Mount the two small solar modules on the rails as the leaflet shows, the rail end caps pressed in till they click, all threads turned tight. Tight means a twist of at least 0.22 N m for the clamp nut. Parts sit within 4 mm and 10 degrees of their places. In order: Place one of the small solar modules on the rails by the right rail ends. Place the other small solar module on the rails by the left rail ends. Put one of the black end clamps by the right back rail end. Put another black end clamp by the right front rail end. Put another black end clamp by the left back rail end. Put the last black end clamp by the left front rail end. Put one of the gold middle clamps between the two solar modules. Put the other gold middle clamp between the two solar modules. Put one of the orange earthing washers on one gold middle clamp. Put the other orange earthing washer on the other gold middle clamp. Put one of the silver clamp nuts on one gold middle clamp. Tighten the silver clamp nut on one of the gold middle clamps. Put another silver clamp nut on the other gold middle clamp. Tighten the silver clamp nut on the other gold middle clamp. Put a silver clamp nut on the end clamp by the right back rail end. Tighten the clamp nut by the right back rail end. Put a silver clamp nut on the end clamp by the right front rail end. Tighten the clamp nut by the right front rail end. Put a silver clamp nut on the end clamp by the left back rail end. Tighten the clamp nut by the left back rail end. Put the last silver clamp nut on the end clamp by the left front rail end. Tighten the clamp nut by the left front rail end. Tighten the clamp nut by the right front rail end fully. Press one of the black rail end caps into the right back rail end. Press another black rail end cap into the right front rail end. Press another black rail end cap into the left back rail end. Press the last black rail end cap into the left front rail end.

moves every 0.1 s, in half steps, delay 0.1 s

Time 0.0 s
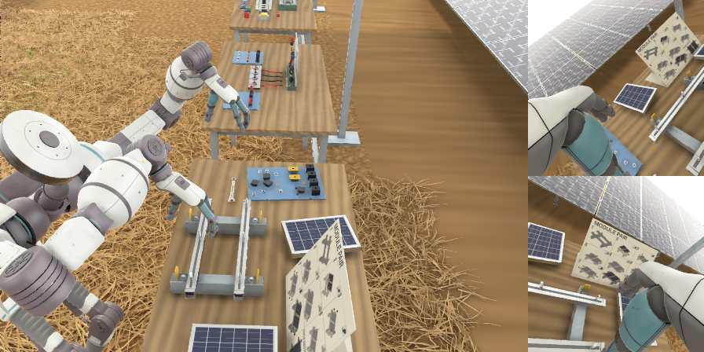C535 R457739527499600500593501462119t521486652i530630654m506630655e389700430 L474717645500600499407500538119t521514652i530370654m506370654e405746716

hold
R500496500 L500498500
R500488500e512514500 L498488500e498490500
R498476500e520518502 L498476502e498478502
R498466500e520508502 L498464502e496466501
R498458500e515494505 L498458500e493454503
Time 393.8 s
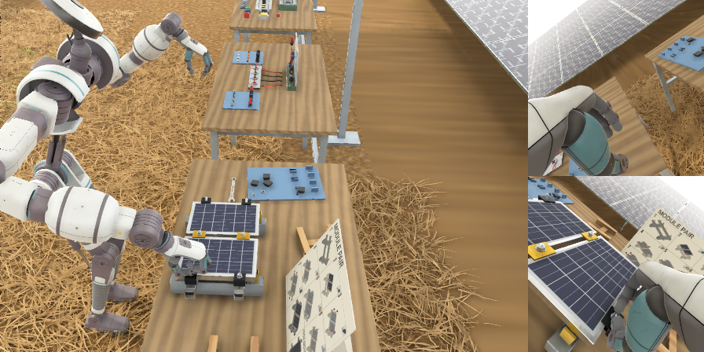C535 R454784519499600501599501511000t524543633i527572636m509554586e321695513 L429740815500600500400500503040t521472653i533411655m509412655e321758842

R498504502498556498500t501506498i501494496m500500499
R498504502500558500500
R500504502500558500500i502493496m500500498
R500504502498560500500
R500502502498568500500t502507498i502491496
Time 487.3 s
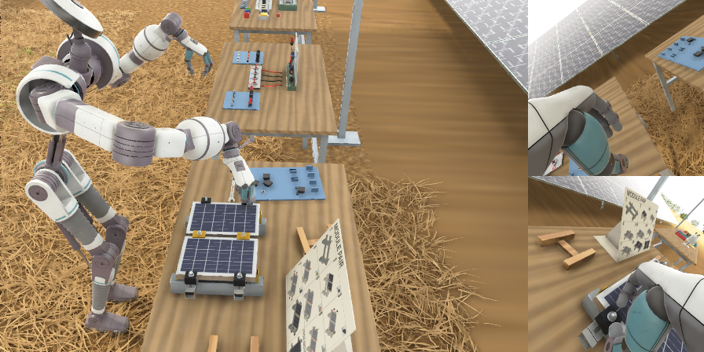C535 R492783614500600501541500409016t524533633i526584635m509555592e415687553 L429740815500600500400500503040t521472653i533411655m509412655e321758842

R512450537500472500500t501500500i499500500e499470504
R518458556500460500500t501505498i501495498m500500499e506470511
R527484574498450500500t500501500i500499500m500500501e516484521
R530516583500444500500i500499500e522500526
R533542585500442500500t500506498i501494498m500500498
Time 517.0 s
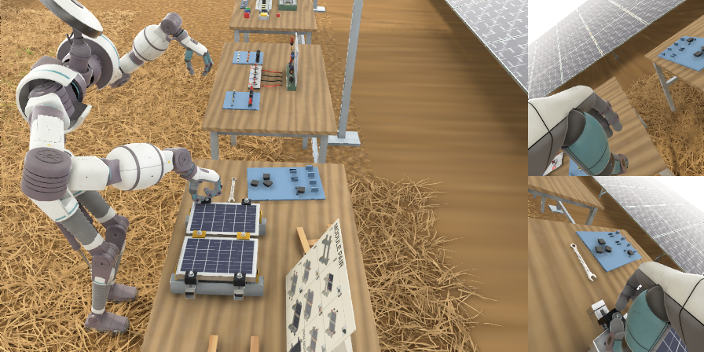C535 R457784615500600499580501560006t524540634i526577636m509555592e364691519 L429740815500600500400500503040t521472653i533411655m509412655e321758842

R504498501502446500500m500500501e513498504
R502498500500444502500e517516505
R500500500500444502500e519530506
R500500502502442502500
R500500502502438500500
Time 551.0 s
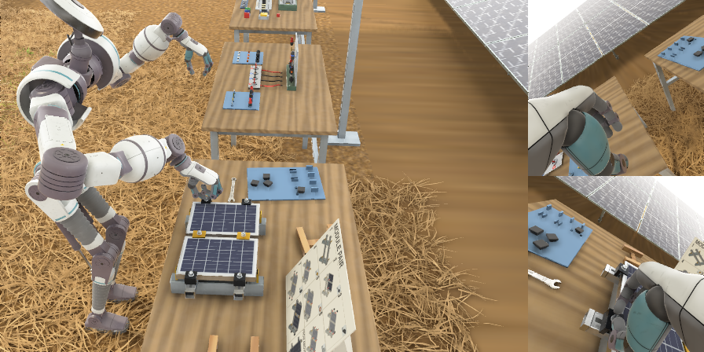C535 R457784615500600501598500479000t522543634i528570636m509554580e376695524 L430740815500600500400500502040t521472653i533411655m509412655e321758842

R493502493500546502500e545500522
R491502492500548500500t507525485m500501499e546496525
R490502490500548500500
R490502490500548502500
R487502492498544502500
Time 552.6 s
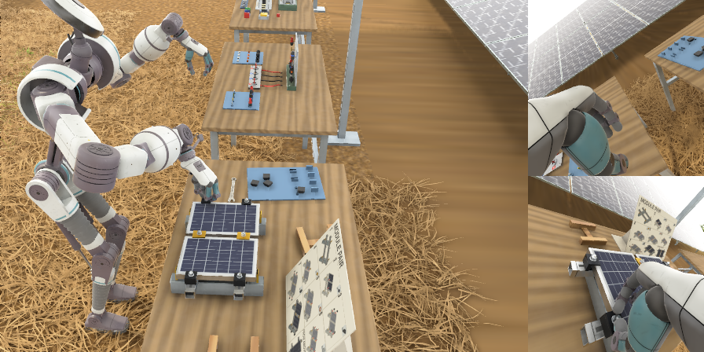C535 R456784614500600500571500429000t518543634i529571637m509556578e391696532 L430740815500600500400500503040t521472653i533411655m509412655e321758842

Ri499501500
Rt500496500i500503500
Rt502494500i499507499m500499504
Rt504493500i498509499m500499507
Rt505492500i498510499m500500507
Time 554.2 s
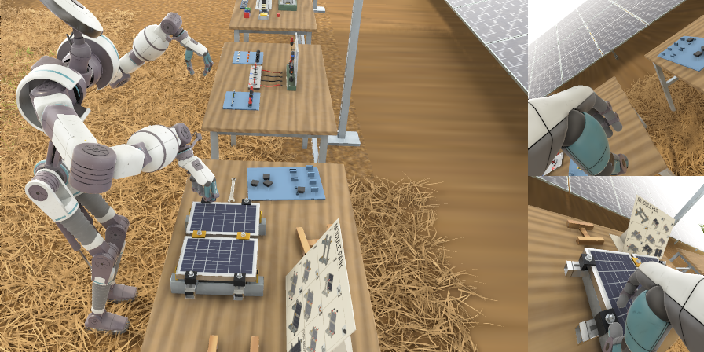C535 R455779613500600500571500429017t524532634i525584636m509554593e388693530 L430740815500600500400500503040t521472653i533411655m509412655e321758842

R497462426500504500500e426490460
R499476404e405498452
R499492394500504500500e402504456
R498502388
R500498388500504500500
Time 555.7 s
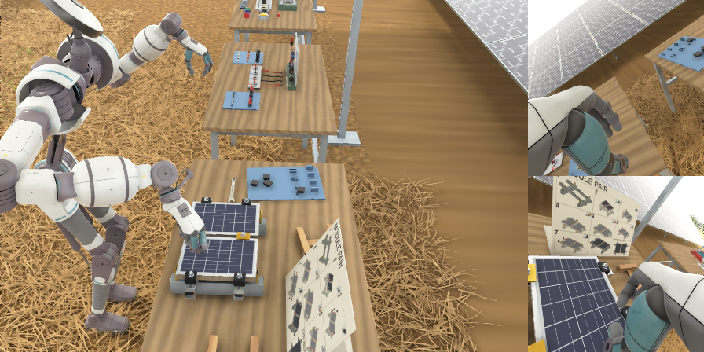C535 R454773532500600501564501423017t524532634i525584636m509554593e328699513 L429740815500600500400500503040t521472653i533411655m509412655e321758842

R498540431
R500548455
R502540480
R501526494
R500512500
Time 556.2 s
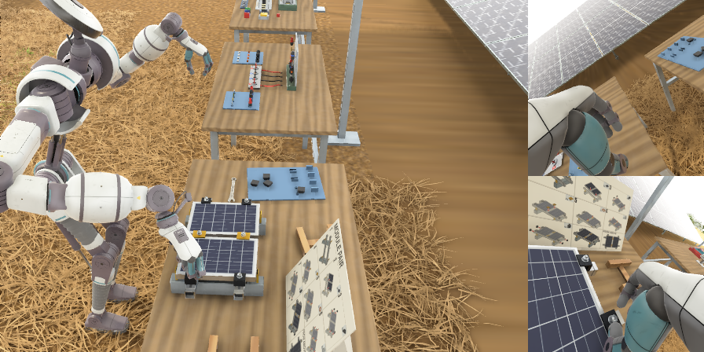C535 R454782519499600501563501422017t524532634i525584636m509555593e327699513 L429740815500600500400500503040t521472653i533411655m509412655e321758842

hold
R500500502
hold
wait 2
Rt500504500i500496500
Rt500505500i501495500
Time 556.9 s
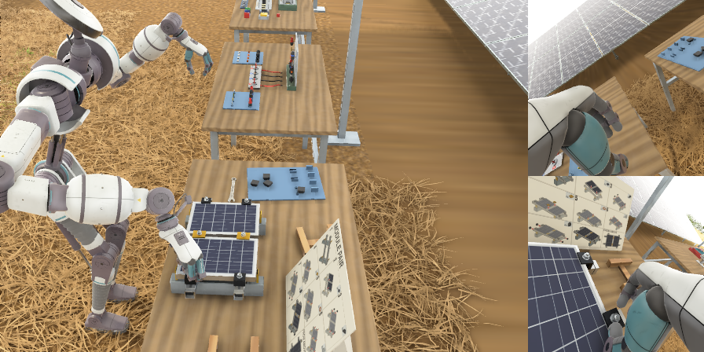C535 R454784519500600500563500422017t524532634i525584636m509554593e327699513 L429740815500600500400500503040t521472653i533411655m509412655e321758842

R502502500i501495500
Ri501496500
Ri500495500
Rt500502500i500495500
Rt500502500i500495500
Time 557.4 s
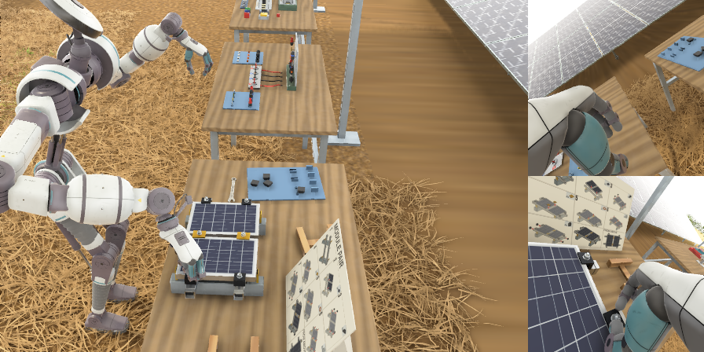C535 R454784519500600500563500422007t524538634i526576636m509554593e328699513 L429740815500600500400500503040t521472653i533411655m509412655e321758842

Rt500504500i501495500
Rt500504500i501495500
Rt500504500i501495500
Rt500504499i500499499
Rt500500499i500499499
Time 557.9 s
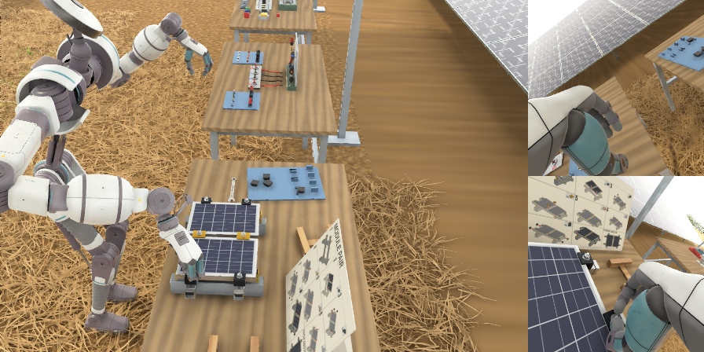C535 R454784519500600500563500422000t524542634i527570636m509555593e328699513 L429740815500600500400500503040t521472653i533411655m509412655e321758842

Rt501509495i502490494m500500498
Rt502517491i503482490m500499496
Rt504524486i505476484
R500500502t503524486m500500496
Rt503525486i504476484m500500496
Rm500500496
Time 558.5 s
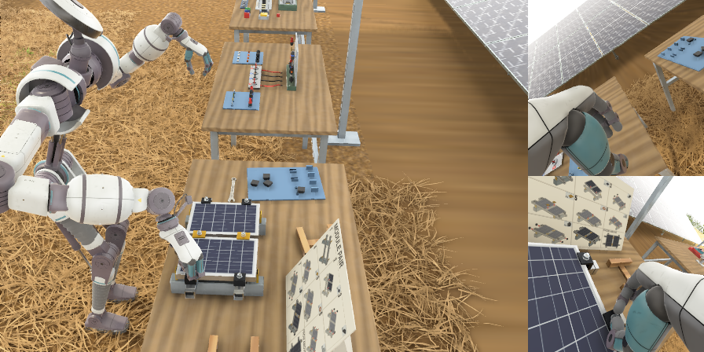C535 R454784519500600500563500422000t524543634i528570636m509554588e328699513 L429740815500600500400500503040t521472653i533411655m509412655e321758842

Rm500500496
R498502500500502500500
R498502500500516500500t504525485m500500496
R496502501500532500500
R496502501500540500500m500501497
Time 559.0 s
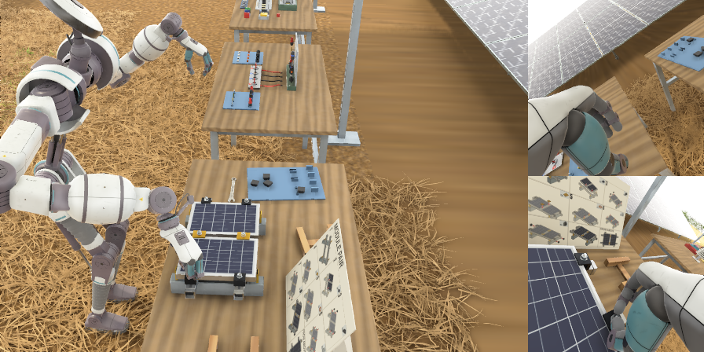C535 R454784519500600500554500416000t523543634i527570637m509554581e330699513 L429740815500600500400500502040t521472653i533411655m509412655e321758842

R494502501500540500500
R492502501500540500500
R490502500500542500500
R487502502500544502500
R486502501500544502500
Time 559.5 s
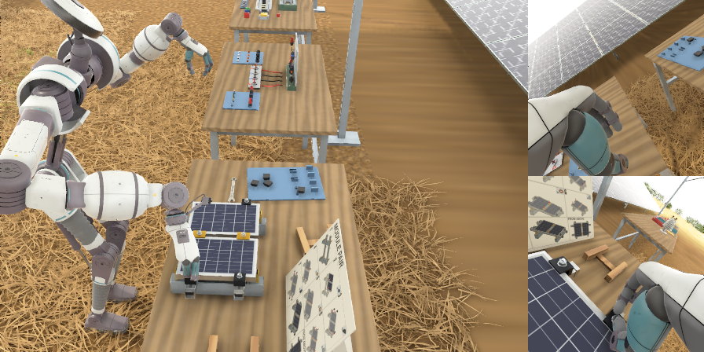C535 R454784519501600500521500402000t519543634i528570637m509555579e340699514 L430740815500600500400500502040t521472653i533411655m509412655e321758842

R485502503500542502500
R483502503500542502500
R483502505500544502500
R481502505500542502500e533494506
R481502505500528500500
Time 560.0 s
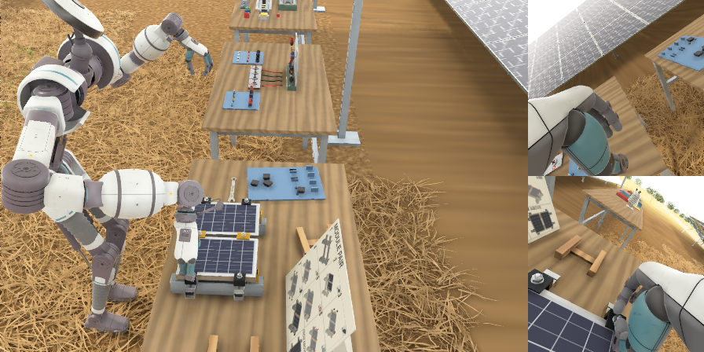C535 R455784519501600500485500401000t517543634i528570637m509555579e351699516 L430740815499600500400499502040t521472653i533411655m509412655e321758842

hold
hold
Rt508519490i503481488m500501499
Rt503507497i501493496m500500499
Rt500499500i499500500m500499500
Ri500501500m500499501
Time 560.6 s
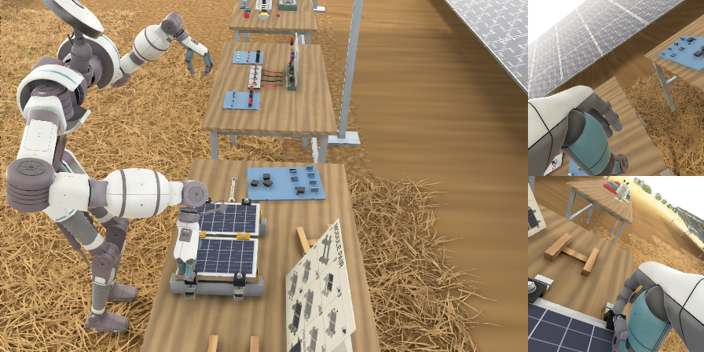C535 R455784519501600500480500402000t517543634i528569637m509556579e352698516 L430740815499600500400499503040t521472653i533411655m509412655e321758842

Rt499498500
R493498503500500500500i500501500
Rt502497500i499504500m500500504
Rt505495499i499507499m500500507
Rt505493500i498509499m500499509
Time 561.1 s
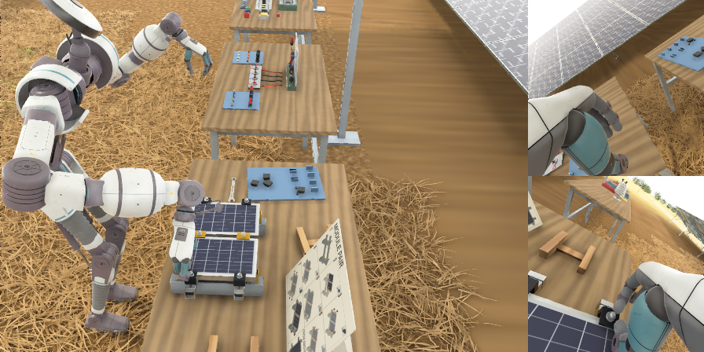C535 R452784520500600500480500402003t518540634i528573637m509554582e351699516 L429740815500600500400500503040t521472653i533411655m509412655e321758842

Rt504491500i498510499m500500507
Rt503495500m500500506
hold
hold
hold
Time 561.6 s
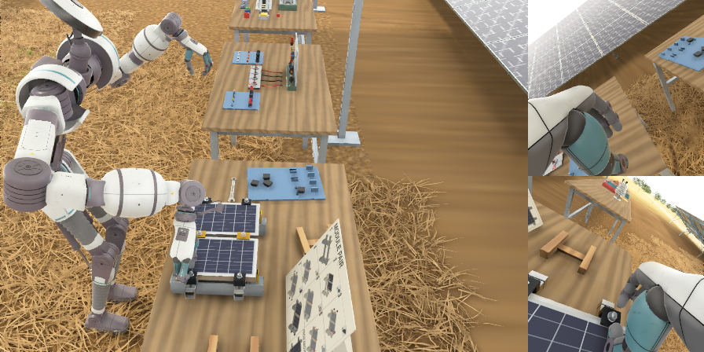C535 R452784520500600500480500402017t524532633i525584635m509554592e351699516 L429740815500600500400500503040t521472653i533411655m509412655e321758842

hold
R500488500
R500472500
R500450500
R500436500
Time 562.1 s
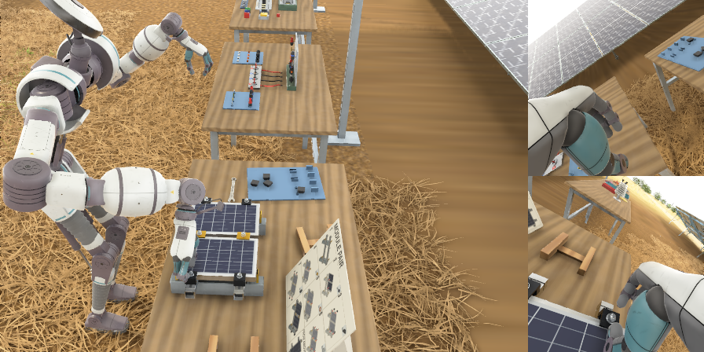C535 R452780520500600500480500402017t524532633i525584635m509554592e350698515 L429740815500600500400500503040t521472653i533411655m509412655e321758842

R500424500
R498426500
R498444500
R500464500
R502484500
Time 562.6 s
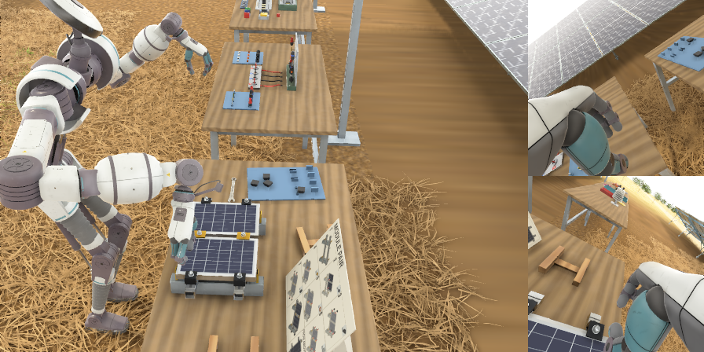C535 R452763520500600500480500402017t524532633i525584635m509554592e347696515 L429740815500600500400500503040t521472653i533411655m509412655e321758842

hold
R500500500
hold
hold
B500496500
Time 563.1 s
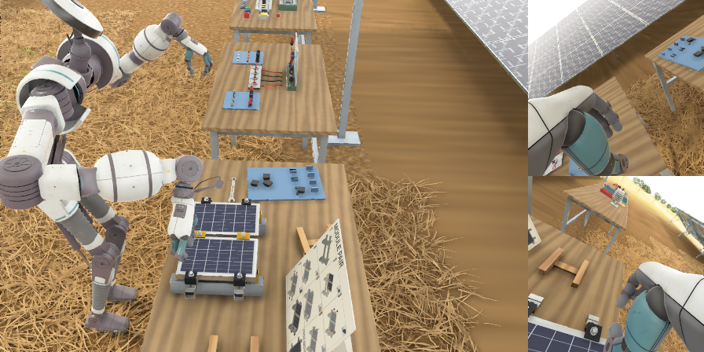C535 R452762520500600500480500402017t524532633i525584635m509554592e347696515 L429740815500600500400500503040t521472653i533411655m509412655e321758842

B499489501
B498481501
B498475501
B498470501
B497467501
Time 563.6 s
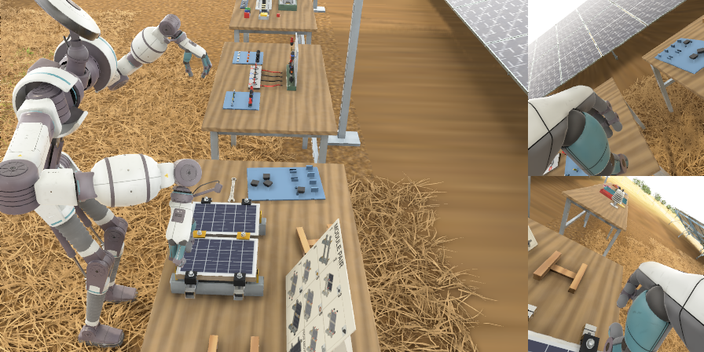C535 R451762510500600500480500402017t524532633i525584635m509554592e347696505 L428740806500600500400500502040t521472653i533411655m509412655e319758832

B497466502
B497467502
B498471501
B498476501
B498483501
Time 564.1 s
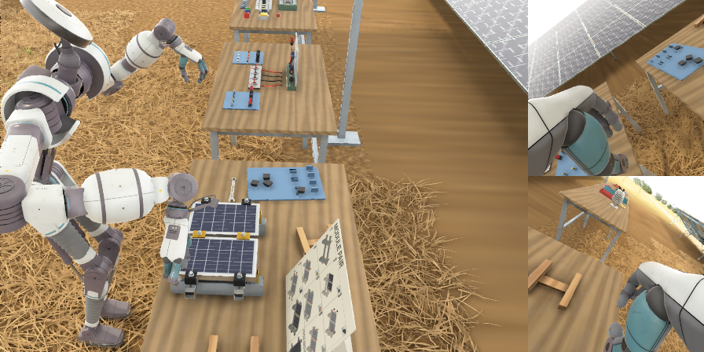C535 R450762494500600500481500402017t524532633i525584635m509554592e346696489 L426739789500600500400500502040t521472653i533411655m509412655e317758816

R501498504500500500500 B499490501
hold
hold
hold
hold
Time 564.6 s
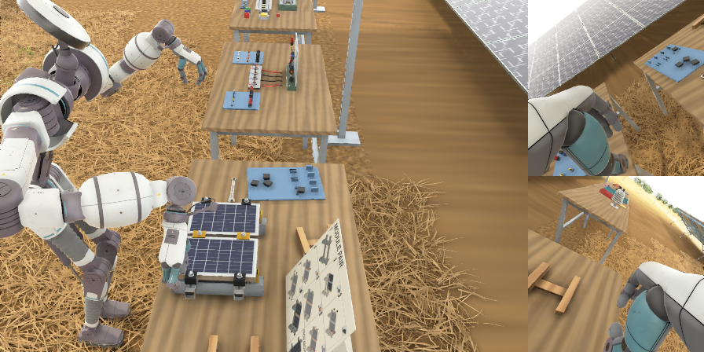C535 R451762493500600500481500402017t524532633i525584635m509554592e346696487 L425740788500600500400500502040t521472653i533411655m509412655e316758813

hold
hold
hold
hold
hold
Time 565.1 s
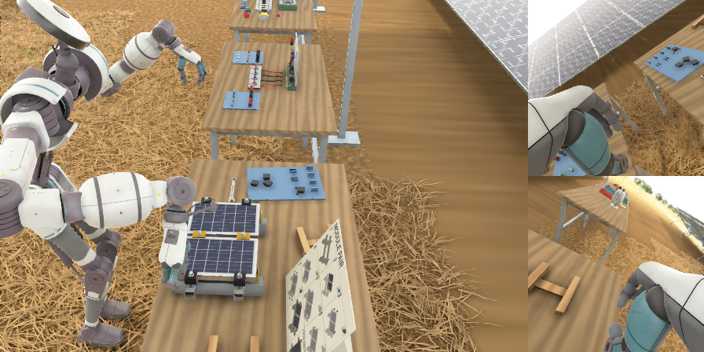C535 R450762492500600500481500402017t524532633i525584635m509554592e346696487 L425740788500600500400500502040t521472653i533411655m509412655e316758813

Rt501500501i500501502
Rt501494509i498509511
Rt500479518i496525518
Rt499465518i497533515
Rt501466510i499528506
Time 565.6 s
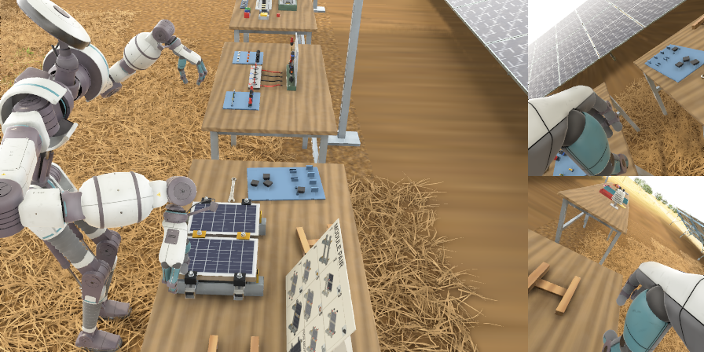C535 R450762492500600500481500402051t524511652i521611654m509554592e346696487 L425740788500600500400500502040t521472653i533411655m509412655e316758813

Rt497476500i500519499
Rt497488497
hold
hold
R500494500
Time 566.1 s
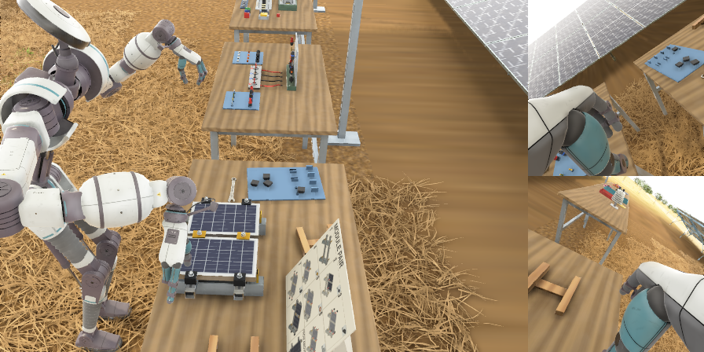C535 R450762492500600500481500402085t522486652i521629653m509554592e346696487 L425740788500600500400500502040t521472653i533411655m509412655e316758813

R500486502
R503480515500494502500
R508480532500486502500t500508502i500499501
R518488558499472504500t500511502i500496502
R524496582499462506500t500513501i500492502
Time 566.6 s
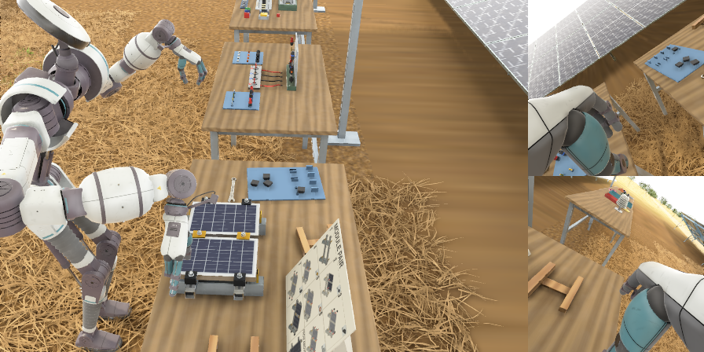C535 R452758499499600500491500400078t521493653i521628653m509554592e347695487 L425740788500600500400500502040t521472653i533411655m509412655e316758813

R529504599499454508500t500512500i500490501
R531506607498452510500t500511500i500490501e543492510
R531508609500450510500t500510500i500490500e547490512
R531506609501450508500t500510500i500490500e548492515
R529508607499452508500t500511500i500490500e554496518
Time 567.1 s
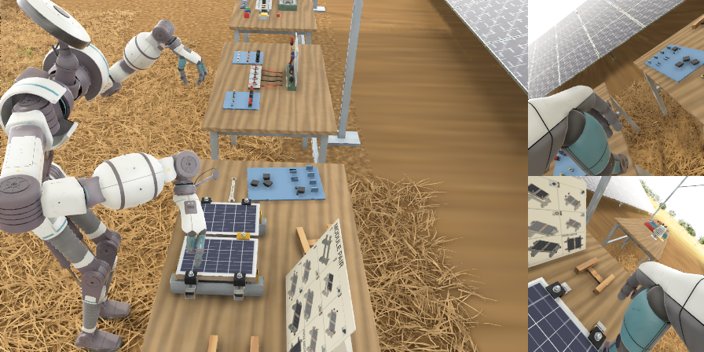C535 R459759523492600497530499405054t522509653i522612655m509554592e357694489 L425740788500600500400500502040t521472653i533411655m509412655e316757813

R529508607497452508500t500511500i500490500e557496521
R531508609497450506500t500510500i500490500e557496522
R531506609497450506500t500508500i500490500e559494525
R529510611495450505500t500501500i500490500e559496525
R529508609495452505500t500501500i500495500e562496529
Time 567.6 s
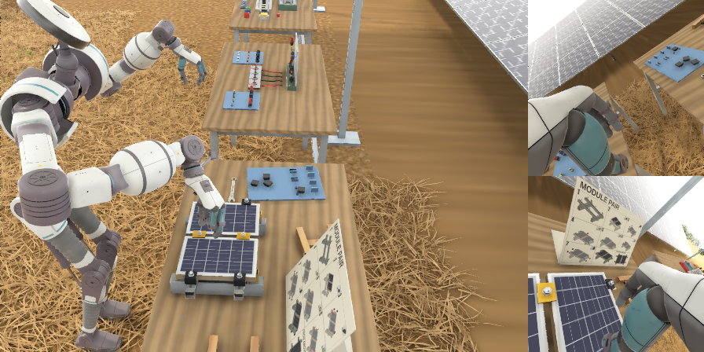C535 R467762554488598487572499430030t521524653i522594655m509554592e375693496 L425740788499600500400499502040t521472653i533411655m509412655e316758813

R529506609495452505500t500499500e563494534
R527510609495450505500t500508499i501492499m500500499e564496538
R527508611493450503500t500501500i500498500m500500501e562496538
R527508609493450503500t500502500i500497500m500500501e562496542
R527508609493450503500t500499500i500502500e559494543
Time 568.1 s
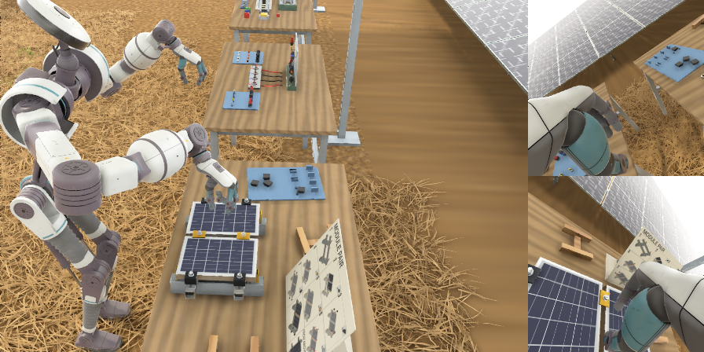C535 R475763582492597476595499468025t521526653i522589655m509554593e392691507 L425740788500600500400500502040t521472653i533411655m509412655e316758814

R527508609494452501500i500501500e559496545
R527510609494452501500e557498545
R527508609494450499500e554498548
R529506609494450499500e552496550
R525510608492450499500e552498552
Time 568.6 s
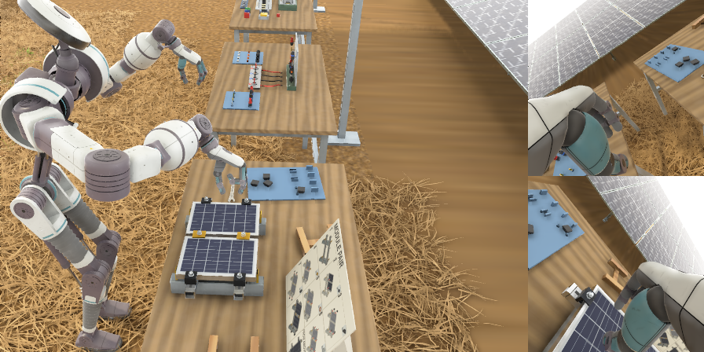C535 R482765611504595468599500513026t521526653i522590655m509554593e408690520 L425740788500600500400500502040t521472653i533411655m509412655e316757813

R526516606492450497500e549502554
R526520604494450497500e544504551
R525528600494450497500e541510552
R525538598494452497500e540516550
R523546596495450495500e537520551
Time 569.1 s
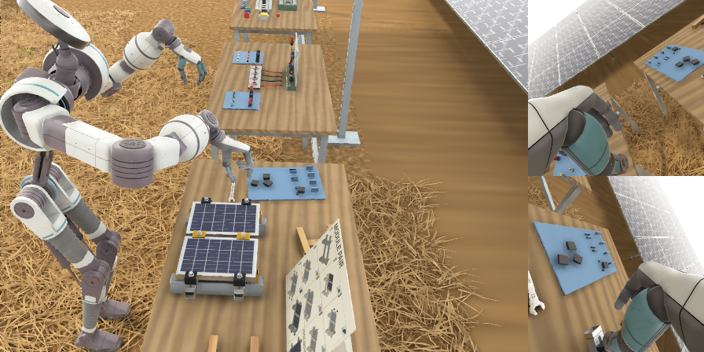C535 R489770635519592466586501551026t521526653i522590655m509554593e418690532 L425740788500600500400500502040t521472653i533411655m509412655e316757813

R525546596495450493500e535520551
R526548594497450493500e533520553
R524548594497450493500e533522555
R524544594497450493500e530518556
R524548592497452493500e530518558
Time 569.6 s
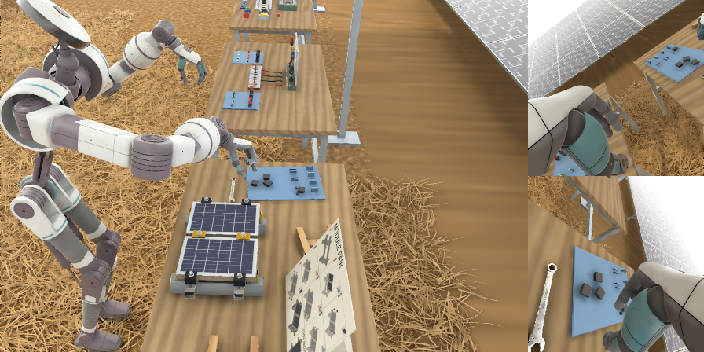C535 R495782661538589474555501583026t521526653i522590655m509554593e428695547 L425740788500600500400500502040t521472653i533411655m509412655e316758813

R522546579499458494500e525516553
R517546562499466494500e518518544
R512532537501478496500e511516528
R507522516502490498500e506512513
R504514503
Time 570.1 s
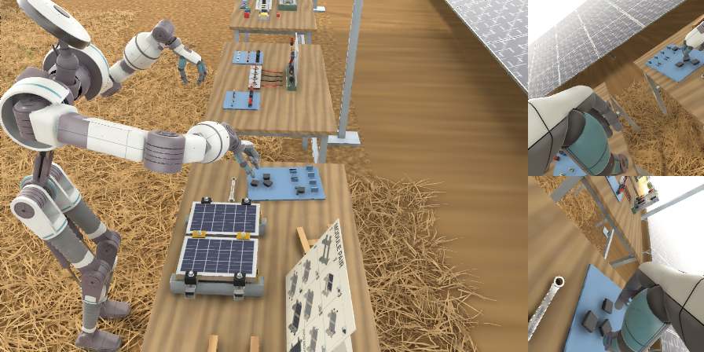C535 R500792678548587485528501596026t521526653i522590655m509554593e435698560 L425740788500600500400500502040t521472653i533411655m509412655e316757813

hold
hold
R500500500500500500500
hold
R498500498
R498500498500502500500
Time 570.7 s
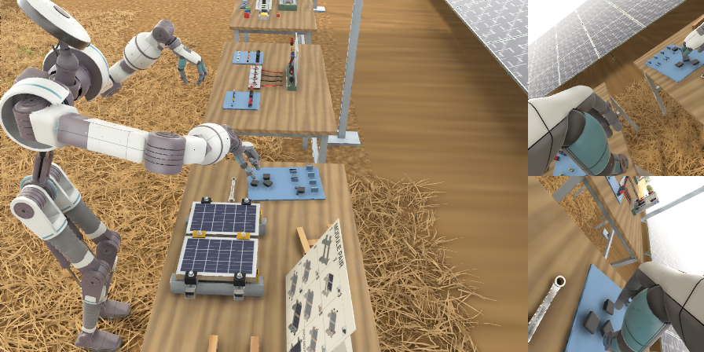C535 R500793678548587486527500596026t521526653i522590655m509554593e435699560 L425740788500600500400500502040t521472653i533411655m509412655e316758813

R498498498
R500498500500502500500
R500498500
hold
hold
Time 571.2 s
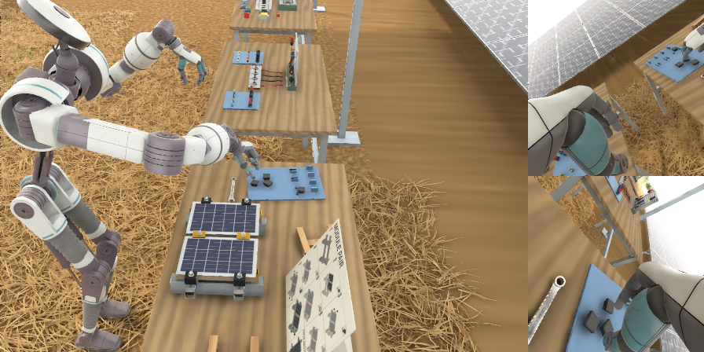C535 R500793678548587486529500596026t521526653i522590655m509554593e435700560 L425740788500600500400500502040t521472653i533411655m509412655e316758813

hold
R500512498
R500524498
R500540498500498500500
R500544498
R498544498
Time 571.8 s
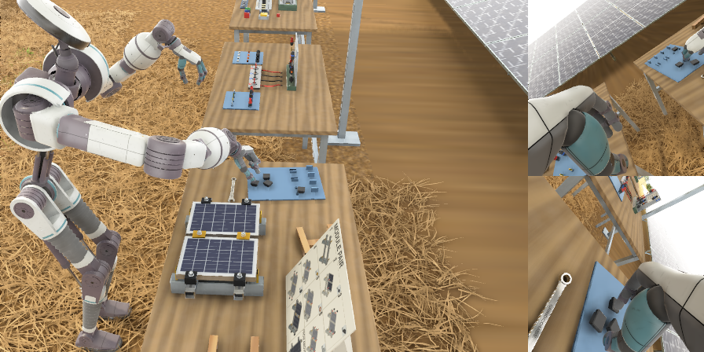C535 R500800677548587486528500596026t521526653i522590655m509554593e435705560 L425740788500600500400500502040t521472653i533411655m509412655e316758813

R500534498
R500524500
R500516500
R500508500
hold
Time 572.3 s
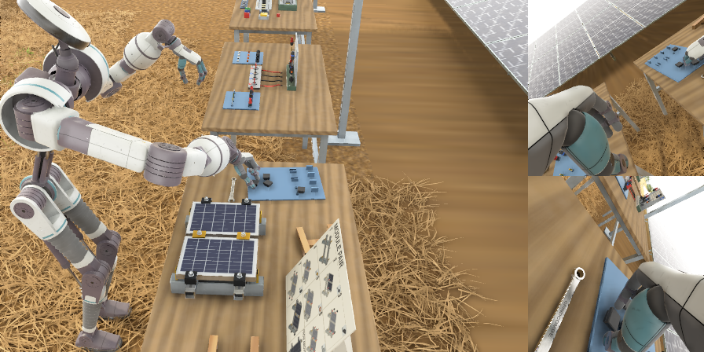C535 R500806677548587486528500596026t521526653i522590655m509554593e434710561 L425740788500600500400500502040t521472653i533411655m509412655e316758813

hold
Rt500501500i500498500
Rt500504500i500495500
Ri500495500
Rt500504500i501494500
Rt500503500i501494500
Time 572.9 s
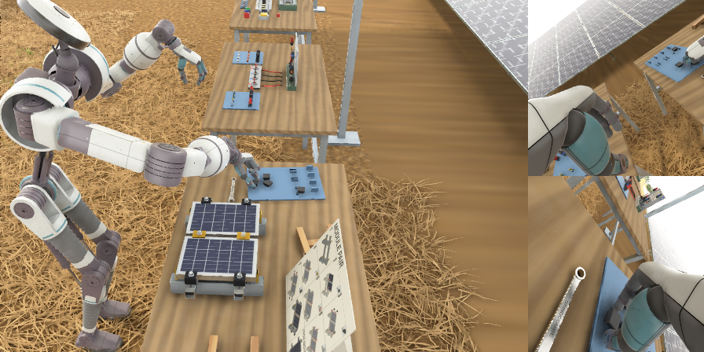C535 R500806677548587486528500596019t522530653i523584655m509554593e434710561 L425740788500600500400500502040t521472653i533411655m509412655e316758813

Rt500503500i501494500
Rt500503500i501495500
Rt499500500i500499500
Rt500506499i500493498m500500498
Rt501513497i502487496m500499496
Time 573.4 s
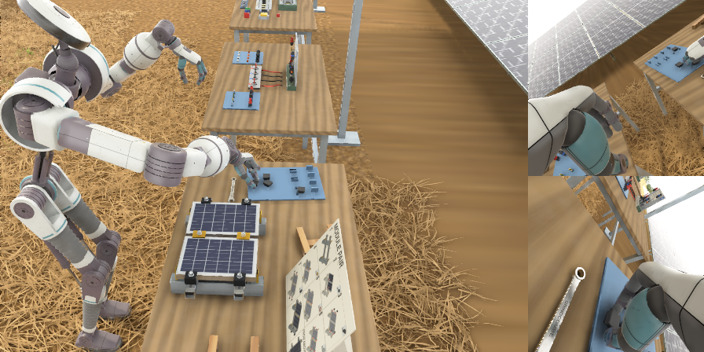C535 R500806677548587486528500596015t521531653i523580655m509554593e434710561 L425740788500600500400500502040t521472653i533411655m509412655e316758813

Rt502517496i503483495
Rt502517496m500500496
Rt502518496i502483495m500500496
Rm500500496
Rm500500496
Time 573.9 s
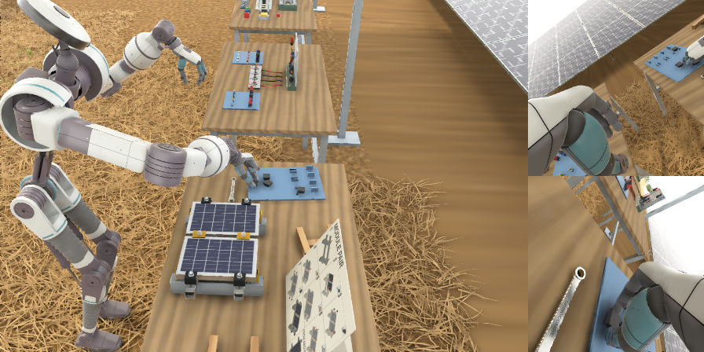C535 R500806677548587486528500596013t521533653i523579655m509554586e434710561 L425740788500600500400500502040t521472653i533411655m509412655e316758813

R500498500
R500490500m500500496e502484502
R500478500
R500458502m500501497
R498442502
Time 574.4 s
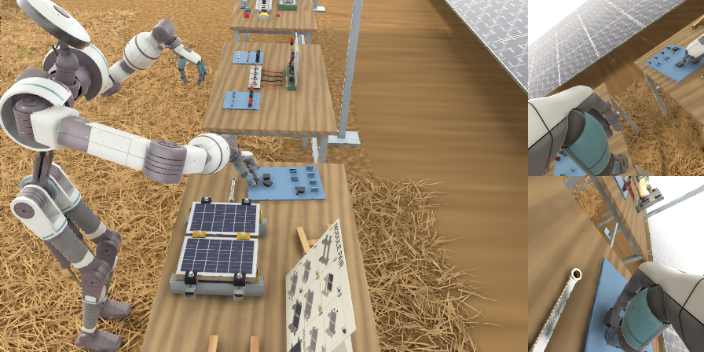C535 R500802677548587486528500596013t521533653i523579655m509554581e435706560 L425740788500600500400500502040t521472653i533411655m509412655e316758813

R500426500
R500422500m500501498e499436494
R500426500e499436496
R500434502
R498452502
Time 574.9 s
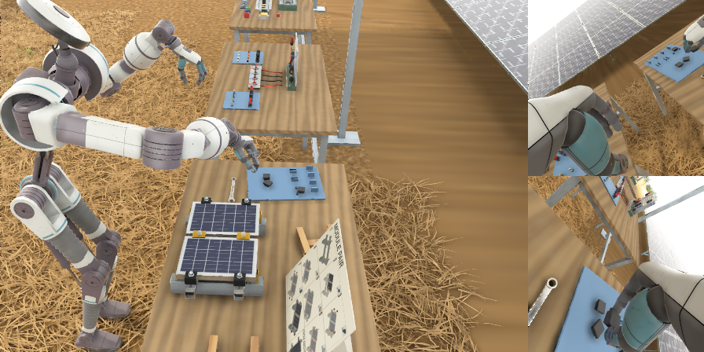C535 R500784677548586486528500596014t521533653i523579655m509556578e434694559 L425740788500600500400500502040t521472653i533411655m509412655e316758813

R500468500
R502484498
hold
hold
hold
hold
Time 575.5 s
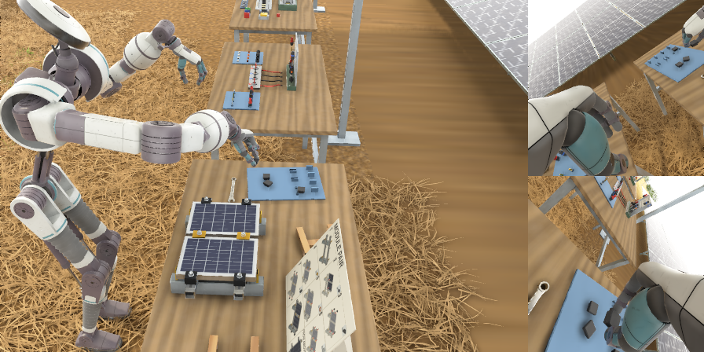C535 R500778677548587486528500596014t521533653i523579655m509556578e434689558 L425740788500600500400500502040t521472653i533411655m509412655e316758813

R499496484501502504500
R500492465503506509500
R502484435506512513500e478472455
R500480413507516519500
R500474396510520524500
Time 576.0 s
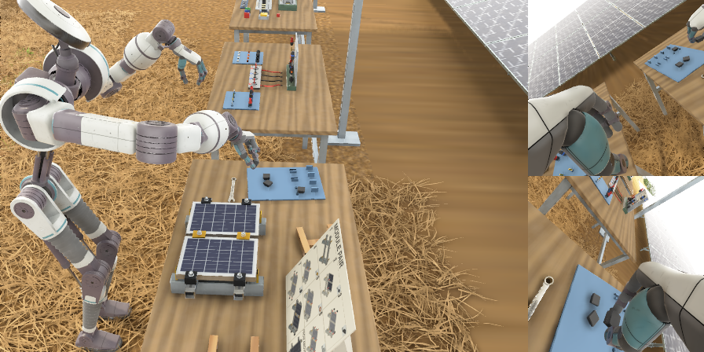C535 R500776665539591486535500594014t521533653i523579655m509556578e429684550 L425740788500600500400500502040t521472653i533411655m509412655e316758813

R501472391512522524500
R502474387512522524500e448476426
R502474387512522524500e448478430
R502474389512522524500e445486431
R500482386514522525500e444506429
